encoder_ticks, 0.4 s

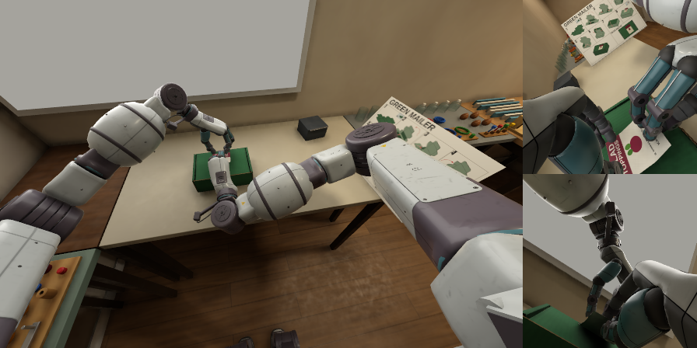R joints 90 23 -114 116 -31 -101 108, 668 66 117, 84 2 -55, 55 1 84, 0, tips 22 52 152, 30 67 154, 6 67 154. L joints 78 32 -54 85 88 -78 -47, 749 65 121, 0 0 -100, -3 100 0, 31, tips 22 -32 153, 30 -83 155, 6 -84 155. Torso joints 503. Base. Head -10 50. Camera 176 -14 618, 63 -11 -77, -17 -98 0
3078,2313,755,3367,1690,896,3279,0,22,52,152,30,67,154,6,67,154,2937,2414,1429,3015,3052,1163,1510,31,22,-32,153,30,-83,155,6,-84,155,503,0,0,2048,1934,2618

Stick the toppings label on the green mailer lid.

3076,2313,755,3367,1689,896,3279,0,24,65,147,29,58,151,7,61,150,2916,2410,1424,3012,3039,1181,1502,31,22,-32,154,30,-83,155,6,-84,155,503,0,0,2048,1935,2618
